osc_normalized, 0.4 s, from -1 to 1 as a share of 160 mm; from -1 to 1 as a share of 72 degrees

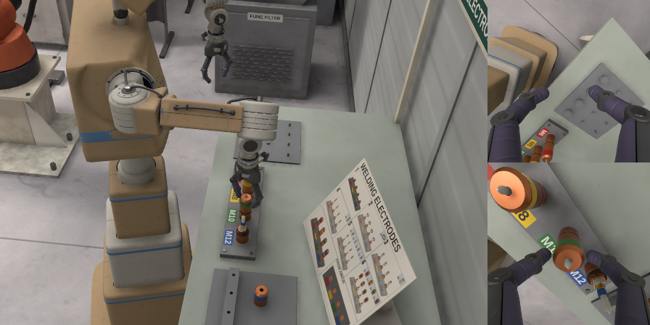R 325 -203 99, 0 -1 -100, 57 -82 0, 44, tips 0 -30 146, 0 30 146. L 309 299 221, 0 0 -100, 89 45 0, 49, tips 0 33 146, 0 -33 147. Base. Camera 69 -1307 1245, 16 73 -66, 98 -18 4

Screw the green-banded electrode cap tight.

[0.001, 0.000, 0.000, 0.002, 0.000, 0.423, 0.45, 0.000, 0.029, -0.003, 0.000, -0.042, -0.009, 0.000, 0.000, 0.000, 0.000, 0.000, 0.000, 0.21, 0.000, 0.000, 0.000, 0.000, 0.000, 0.000, 0.000, 0.000, 0.000]
